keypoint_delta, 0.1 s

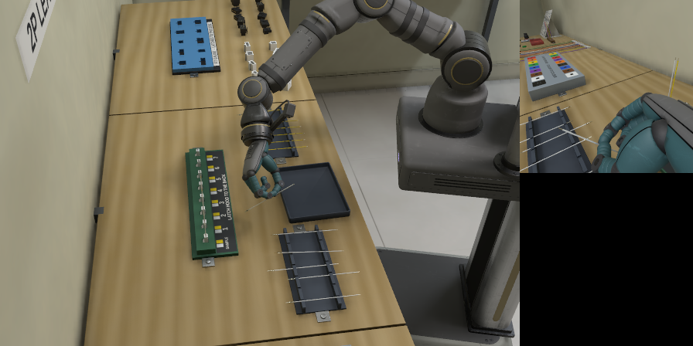R 30 752 858, 56 67 -48, -67 4 -74, 0, tips 13 34 90, 16 42 92, 6 37 58. Base. Camera 1647, 0 63 78, 100 0 0

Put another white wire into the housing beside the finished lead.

R549501446472545568480545562t501504498i500496498m500500500 B500500500
